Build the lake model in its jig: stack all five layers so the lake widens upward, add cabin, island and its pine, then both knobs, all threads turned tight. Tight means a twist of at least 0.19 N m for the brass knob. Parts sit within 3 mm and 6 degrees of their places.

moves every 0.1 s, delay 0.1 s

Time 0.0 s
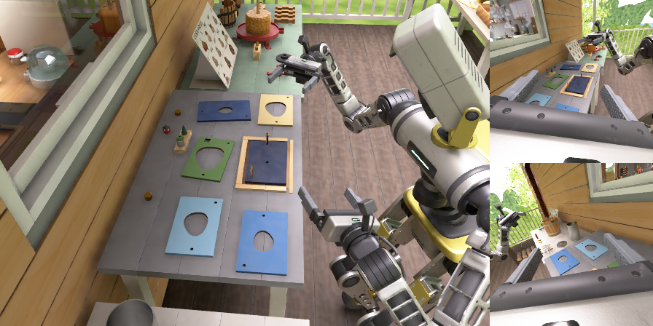C543 R529661510444507417417503556110e599715540 L541659396471507595591532526110e599713334

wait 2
L500503502498500497500
L501507505494500494500
L502512508489499490500e497484486
L502518508486498485500e497477481
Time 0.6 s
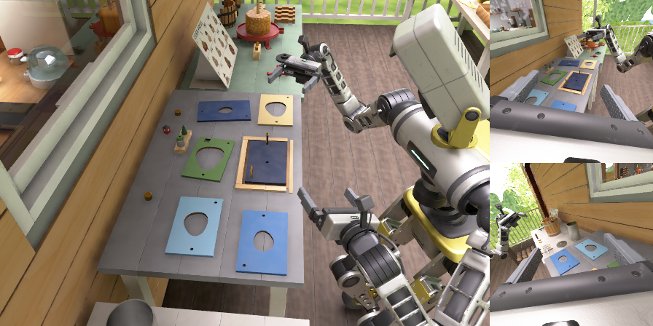C543 R529661510444507417417503556110e599715540 L542661398471514595593527524110e599712333

L501524504483495481500e498472478
L501530498480491479500e500468476
L501534490478486477500e503464475
L500536480478481475500e507461474
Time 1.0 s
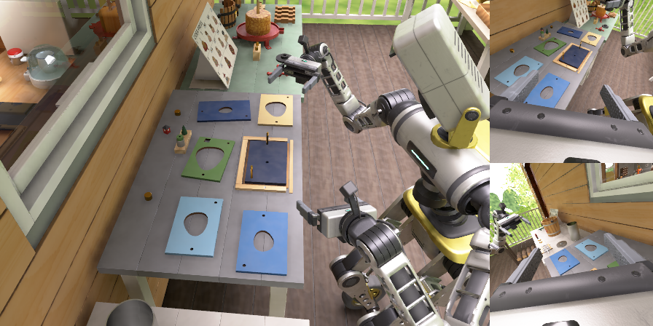C543 R529661510444507417417503556110e599715540 L542670399472542586596510527110e598700324

L499536469478475475500e512459474
L500535458479470477500e517459476
L502531449480466479500e520462479
L505527443483464481500e522465483
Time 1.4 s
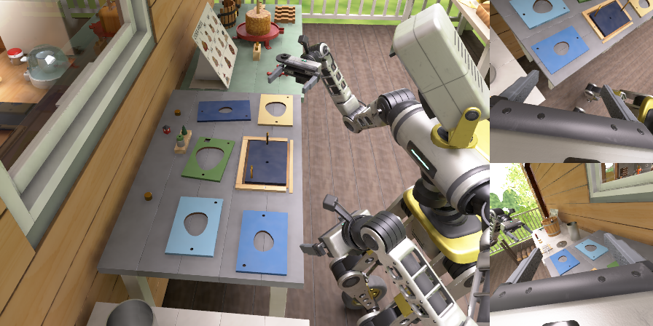C543 R529661510444507417417503556110e599715540 L542687384467579552576489564110e603683314

L507522442485463485500e525467485
L510517443488463488500e526473488
L512512448490466491500e524480491
L513510455492470493500e522484493
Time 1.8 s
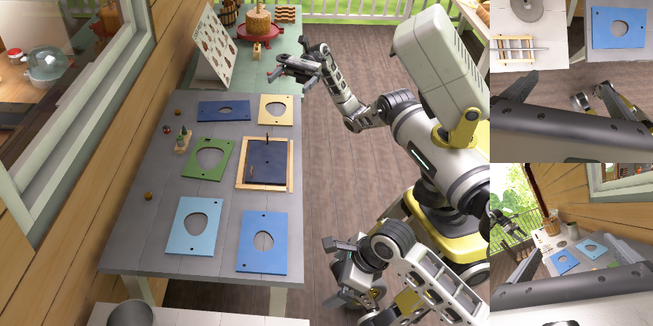C543 R529661510444507417417503556110e599715540 L546696360468593517529493595110e614670307

L512507464494476495500e519488494
L510505474496482497500e515493496
L506503484498489498500e509497497
L503501493499495499500
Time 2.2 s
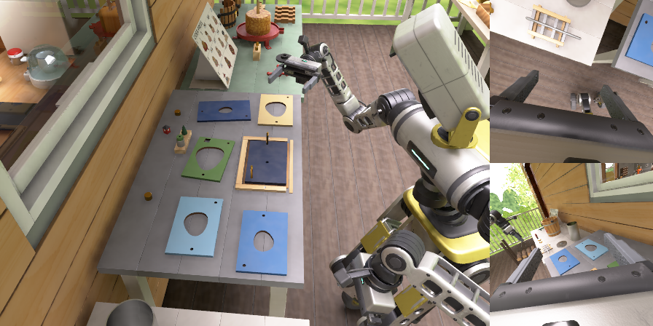C543 R529661510444507417417503556110e599715540 L551698347471596500499499600110e622665305

L501500498
hold
hold
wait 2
R499500498500499500500
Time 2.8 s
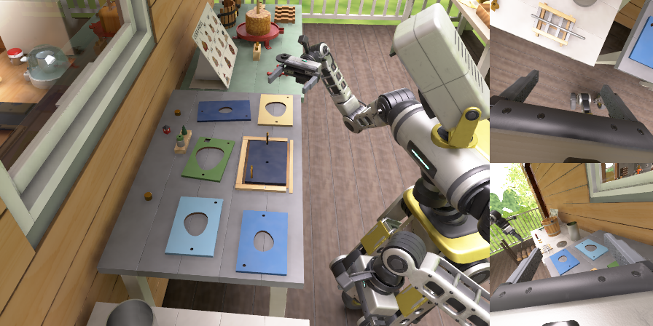C543 R529661510444507417417503556110e599715540 L551699345472596498494500600110e623665305

R498500495500498500500
R496501491501497500500e493500500
R495501488502496500500e489500499
R495501485502495500500e487499499
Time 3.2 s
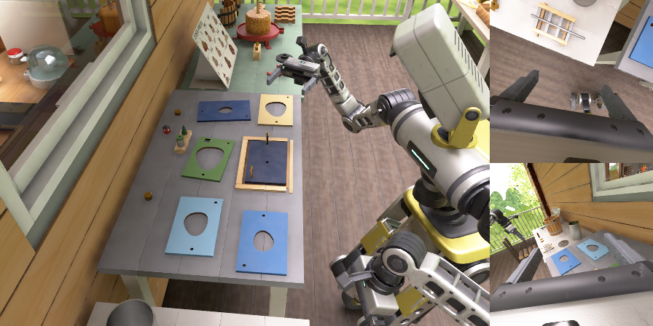C543 R528661507447508415415502553110e598715540 L551699345472596498494500600110e623665305

R494501481502493500500e486498499
R494501478503492500500e484497498
R493501476503491500500e482496498
R494502473504491501500e481495498
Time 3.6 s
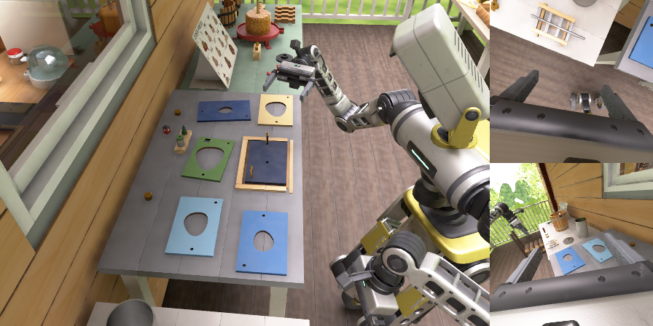C543 R525662499456511411410500544110e592714539 L551698345472596498494500600110e623665305

R494502470505490501500e479494498
R495502468506490501500e477492498
R496503467507489501500e477490498
R498503467508489501500e477488498
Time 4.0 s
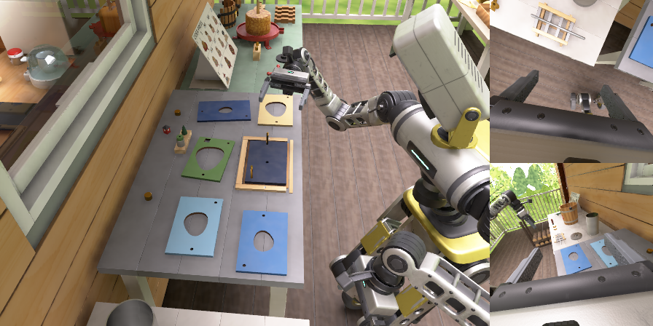C543 R523663486470518406405496530110e583711539 L551699345472596498494500600110e623665305

R499504467510489501500e476486498
R500506467511489501500e476485498
R501508467511489501500e478484498
R502509469512490501500e479482498
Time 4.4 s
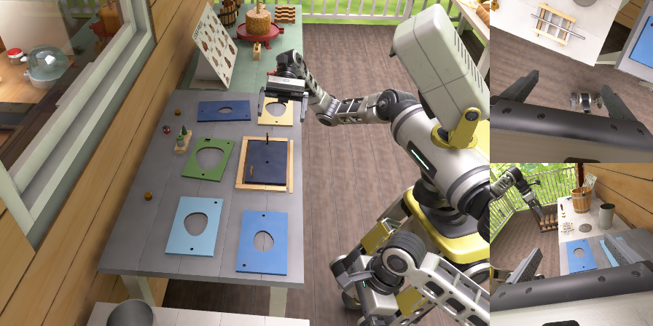C543 R522664473484530406401492515110e573706538 L551699345472596498494500600110e623665305

R502511472513490502500e480480499
R502513476514491502500e481479499
R503515479515492501500e483479499
R503516482515493502500e485477500
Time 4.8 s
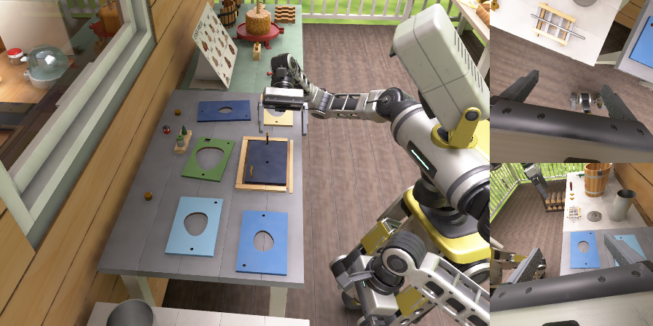C543 R524670460498550413401488496110e564697537 L551699345472596498494500600110e623665305

R502517486515494502500e487478500
R501518491516494501500e489476502
R500519496516495501500e491475502
R499519500515497501500e494477503
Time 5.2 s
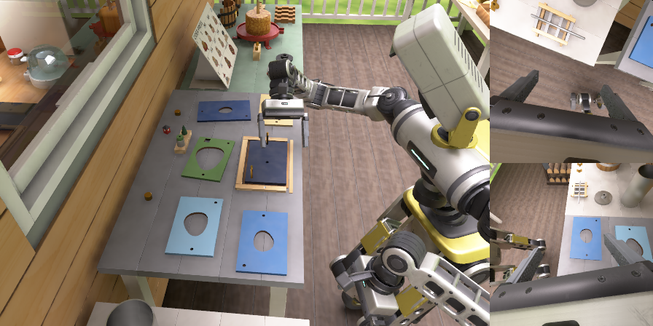C543 R524677454504569427402489484110e558687537 L551699345472596498494500600110e623665305

R498519503515498501500e496478504
R497518507515498501500e497478504
R497517510514499501500e499480504
R497517512514500501500e500481504
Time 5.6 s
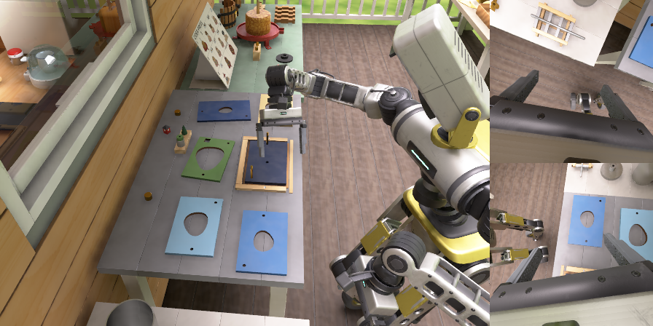C543 R523685456505583444403491478110e556678538 L551699345472596498494500600110e623665305

R497516514513500500500e500483503
R496514515512501500500e501485503
R496513516511501500500e503485505
R497511517510501500500e504486505
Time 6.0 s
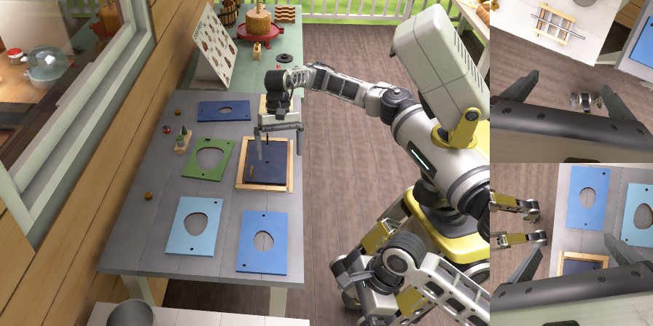C543 R522692462504592461403495478110e556670539 L551699345472596498494500600110e623665305

R498510516509502500500e503488504
R498509515508502500500e503490504
R498508514507502499500e502493502
R498506513506502499500e502492502 Le501498499
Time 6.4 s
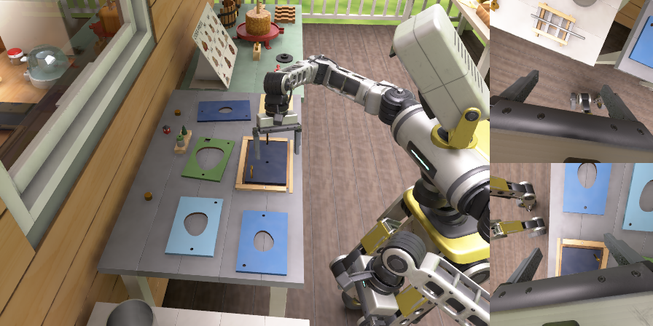C543 R521696469503596473402497479110e557665541 L551699345472596498494500600110e623665305

R498505511505501500500e503494502
R499504509504501500500e503495502
R499503507503501500500e502495501
R500501505e501496500
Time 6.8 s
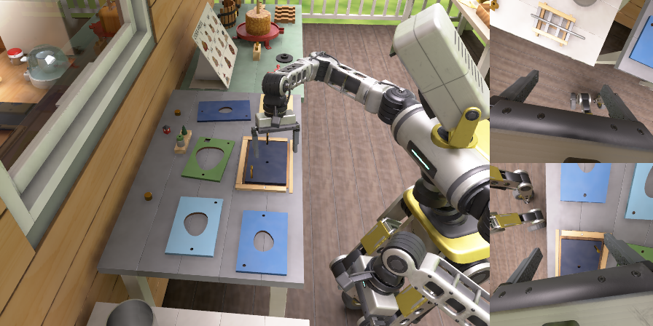C543 R520698473504598479402499481110e558663542 L551699345472596498494500600110e623665305

R500500502501500500500
hold
R500501500
hold
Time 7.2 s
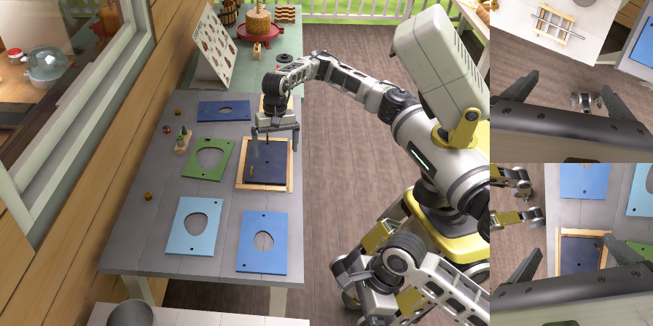C543 R520699474503598480402500482110e559662542 L551699345472596498494500600110e623665305

hold
B500500499
B500500494
B500500486
B500500478
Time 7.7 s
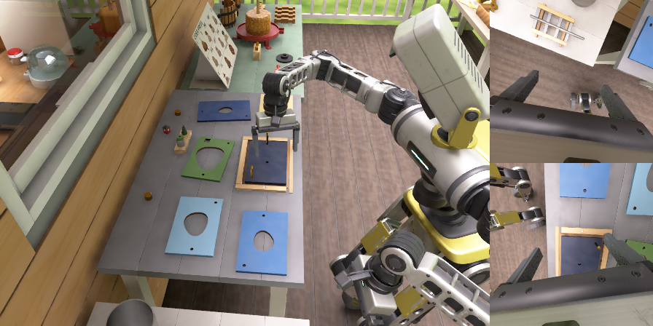C543 R521699475503598481402500483110e560662543 L550699346472596499495500600110e622665305

L499500500 B500500470
B500500462
R500500501 B500500455
L500500501 B500500449
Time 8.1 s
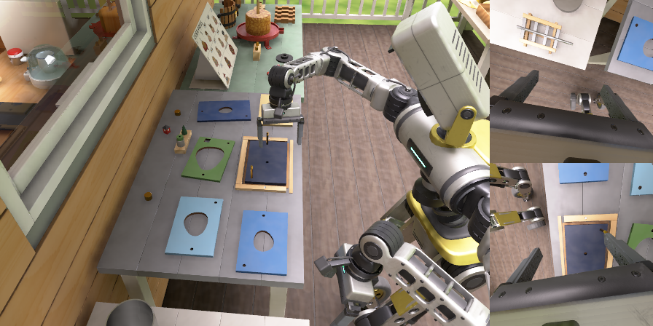C543 R525699486501598480400500492110e569662548 L542699354472596501505500600110e611665306

B500500443
B500500437
B500500432
B500500428
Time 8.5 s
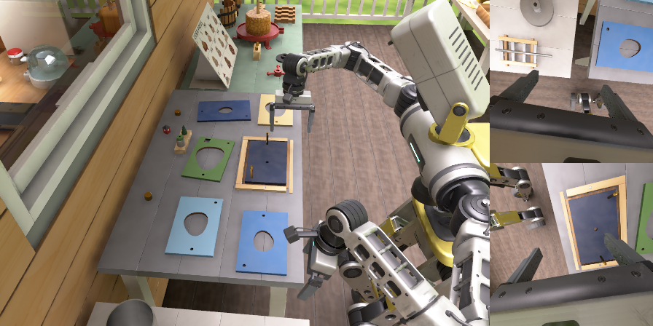C543 R536699504498598480400500510110e589662558 L529699371473596506522500597110e590665312

R501500500 L500500501 B500500424
B500500420
B500500417
B500500416
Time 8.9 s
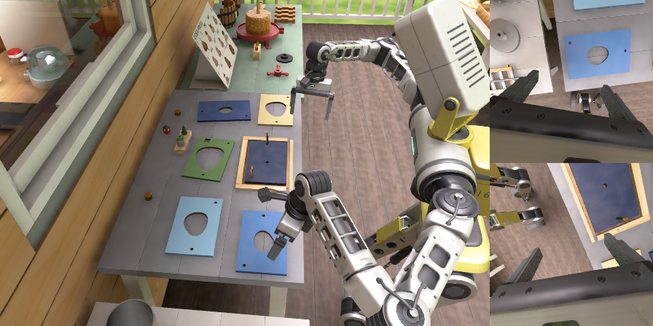C543 R552699522494598481404500529110e618662565 L519699394474596512541500591110e563665325

B500500415
B500500415
R500500501 L500499500 B500500415
B500500417
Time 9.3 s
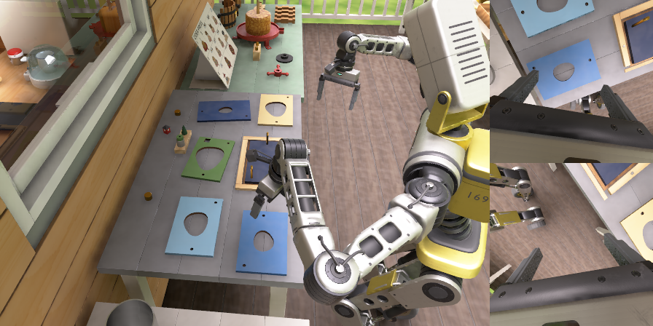C543 R579699542489598484416500555110e651662565 L512699428479596518565500576110e538665346

B500500419
B500500421
B500500424
B500500429
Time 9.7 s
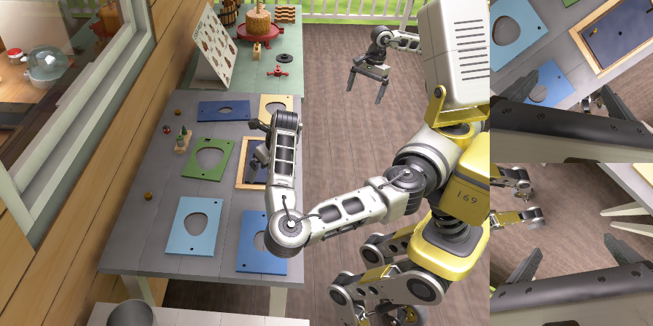C543 R607699552485598487432500573110e681662557 L513699457484596523581500558110e519665372

B500500434
B500500439
B500500445
R499500499 B500500451
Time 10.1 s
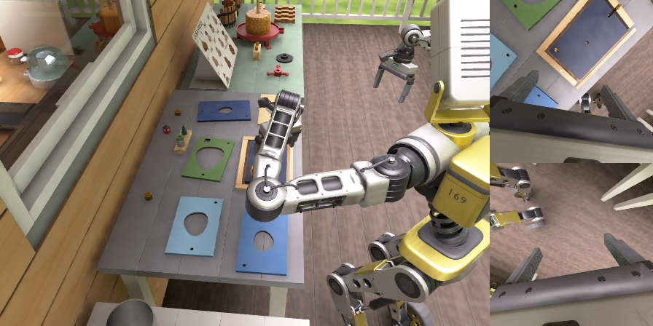C543 R629699555483598490447500585110e705662545 L520699479488596525591500541110e509665396

L499500499 B500500458
R499500500 B500500465
B500500473
B500500481
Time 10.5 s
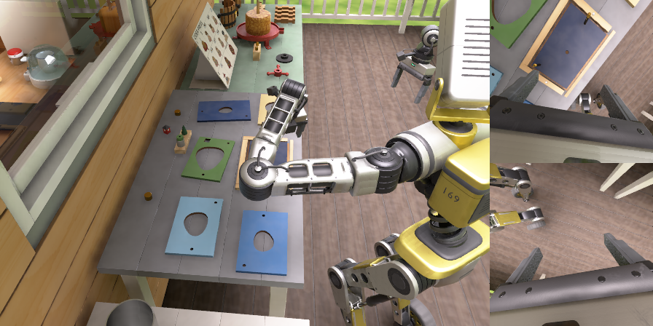C543 R642699555482598492457500590110e718662535 L525698491491596527595500531110e505665412

B500500489
R499500500 L500500499 B501500496
B507500499
B518500500
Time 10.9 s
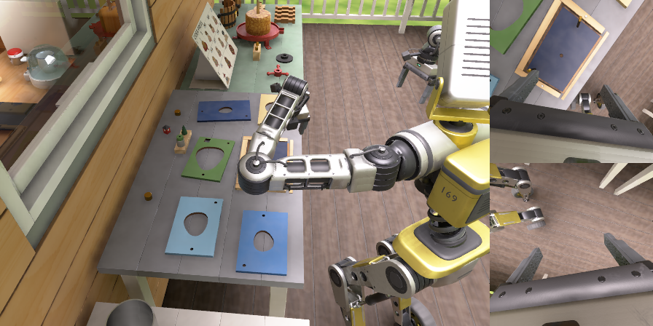C543 R646699554482598492460500592110e722662532 L527698495492596527596500528110e504665417

B531500500
B542500500
L499501501 B550500500
B557500500
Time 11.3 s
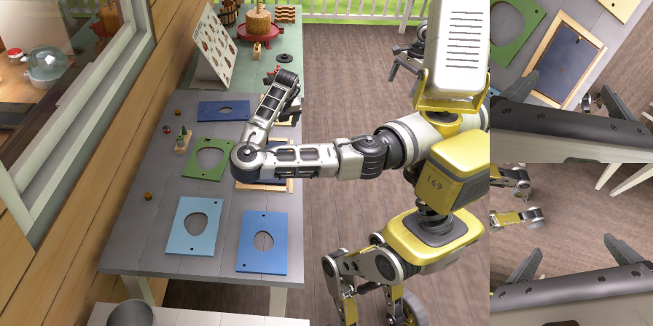C543 R640699567482598493460500592110e716662542 L521698508492596527596500528110e499665427

B563500500
B566500499
B567500499
L500500500 B566500500
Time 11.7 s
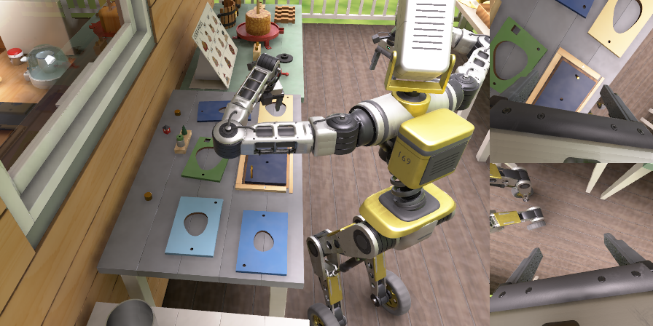C543 R628699591482598492460500592110e704662565 L508699532492596527596500528110e487665450

B563500500
B558500500
B551500500
B543500500
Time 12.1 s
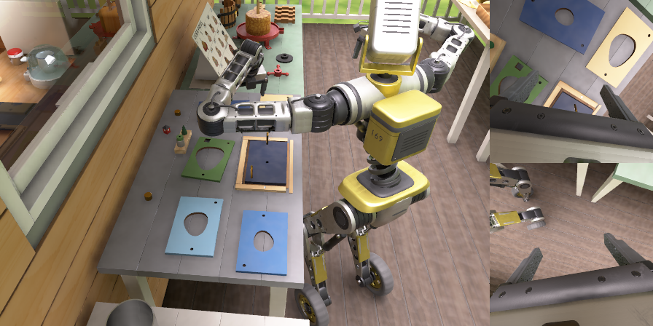C543 R616699615482598492460500592110e692662589 L496699556492596527596500528110e474665475

B533500500
B521500500
B509500500
B502500503
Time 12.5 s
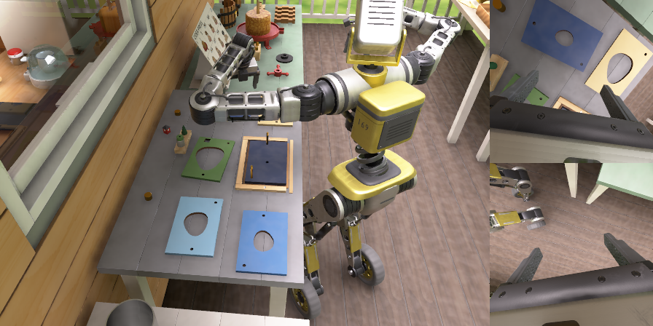C543 R610699626482598492460500592110e685662602 L491699567492596527596500528110e468665488

B499500510
B500500519
B500500528
R499500500 B501500536
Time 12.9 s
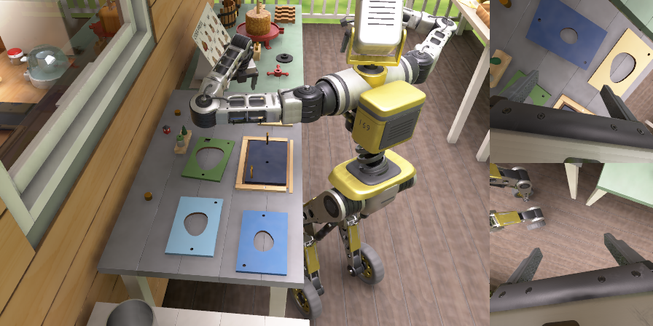C543 R606699626482598492457500590110e682662605 L489699563491596527595500531110e468665484

L500500499 B501500544
R499500500 B501500551
L499500499 B500500558
B500500564
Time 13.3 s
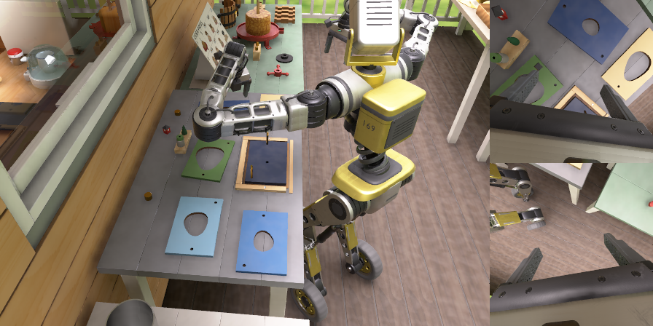C543 R589699626483598489445500584110e669662615 L482699547488596525590500544110e472665468

B500500570
R499500500 B500500574
B500500578
B500500581
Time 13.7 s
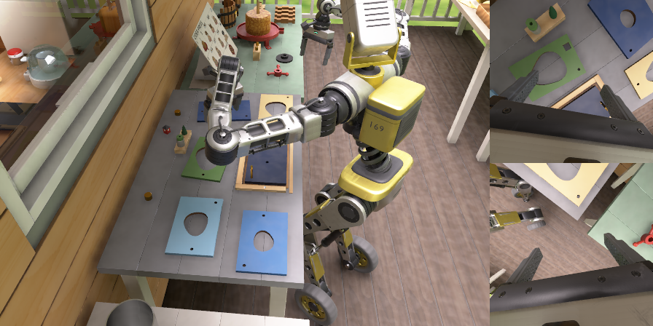C543 R564699622486598486429500570110e645662628 L476699522483596522579500562110e482665443

L500500500500499500500 B500500583
B500500584
B500500584
B500500583
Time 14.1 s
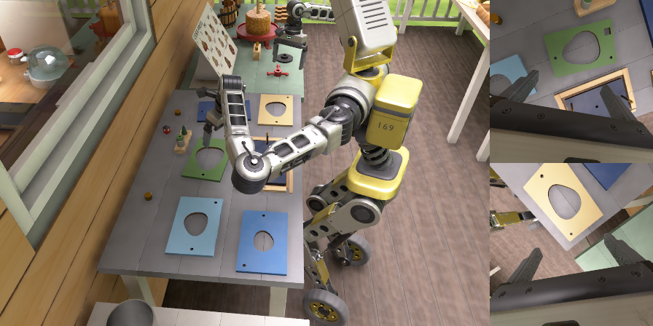C543 R536699610490598483414500550110e614662636 L476699492477596517560500580110e501665418

B500500581
B500500579
B500500576
B500500571
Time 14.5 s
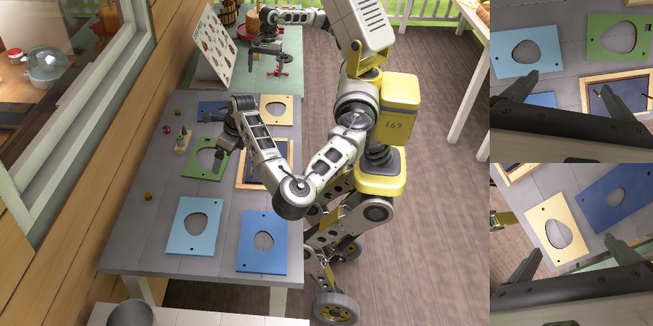C543 R513699593494598481404500528110e582662636 L483699463474596511540500592110e525665397

B500500566
B500500560
B500500554
B500500546
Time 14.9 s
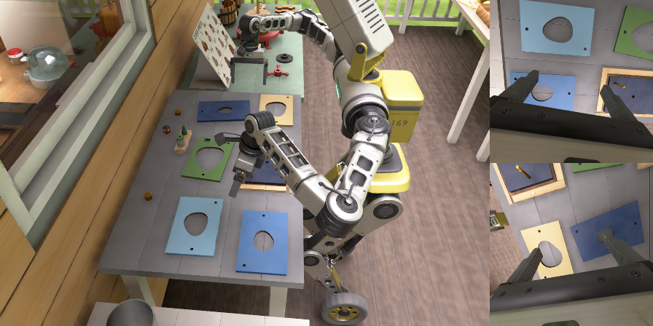C543 R499699575498598480400500510110e557662631 L493699442472596506522500598110e548665385

R501500501 B500500539
L500500501 B500500531
L500500501500501500500 B500500522
B500500513
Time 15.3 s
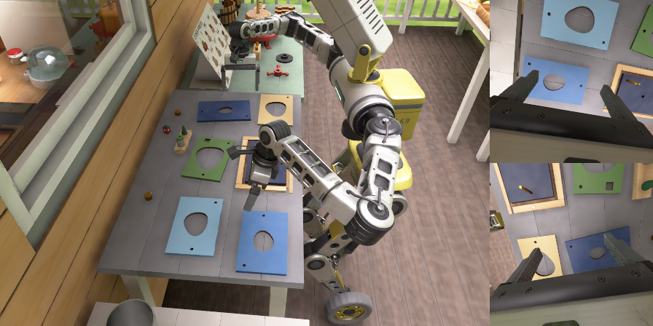C543 R492699565500598480400500500110e543662625 L500699432472596503512500599110e563665380

R500500501 L499500501
hold
hold
hold
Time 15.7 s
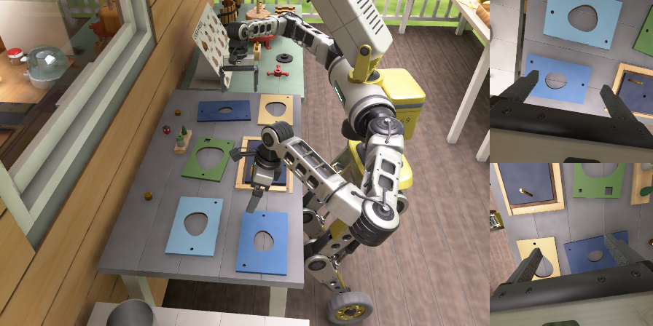C543 R491699563500598480400500497110e540662624 L501699430472596503510500599110e566665379

R499501501500500500490
R493504505
R486509510499500500500
R477515517498500500500
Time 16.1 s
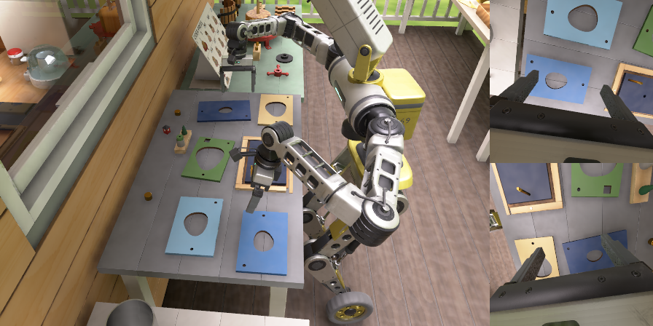C543 R490699564500598480400500497100e540662624 L501699430472596503510500599110e566665379

R470520523498500500500
R466523526497499500500
R464523527497499500500
R465524527498500500500
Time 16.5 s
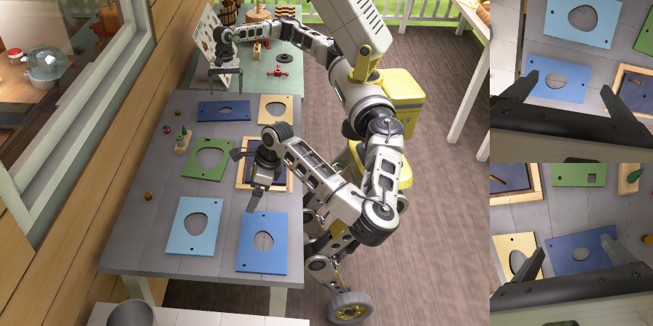C543 R476708574501597476400500496100e538665623 L501699430472596503510500599110e566665379

R467525525498500501500
R470527522498500501500
R474528519498500501500
R480531514
